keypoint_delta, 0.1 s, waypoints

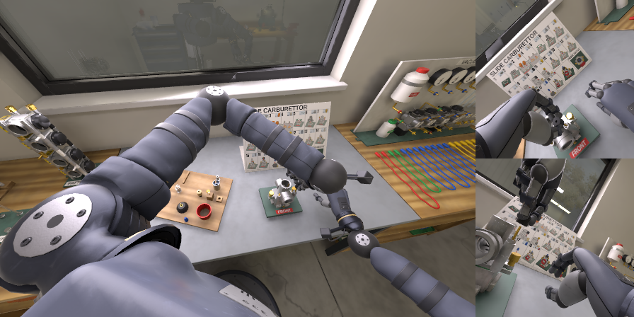R 317 559 331, -16 70 70, 5 -70 71, 23, tips 15 28 124, 24 66 125, 6 66 126, -10 40 66, -21 39 60. L 214 470 302, 3 100 1, -5 1 -100, 10, tips 15 -33 124, 24 -57 126, 6 -60 125, -10 -43 56, -22 -41 51. Base. Head 32 48. Camera 632, 0 74 67, 100 0 0

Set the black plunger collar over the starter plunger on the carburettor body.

R499501500501503497501497503t499500500i500501500m499500500r500500500l500500500 L501510500499500510497500490t502487496i499507498m500505498r500500500l501501501 B500500500 E497500
